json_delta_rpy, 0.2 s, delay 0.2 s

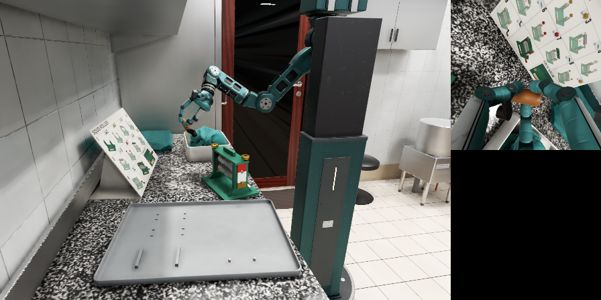R 79 578 1076, -6 66 -75, 92 33 22, 21, tips 0 -13 153, 13 7 153, -24 14 154. Base. Camera -1096 597 1358, 93 -15 -33, -16 -99 1

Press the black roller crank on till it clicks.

{"arm": {"position": {"x": -3.7, "y": -5.7, "z": -19.3}, "rotation": {"roll": -4.9, "pitch": 4.8, "yaw": -3.2}, "grip": 0.04}}
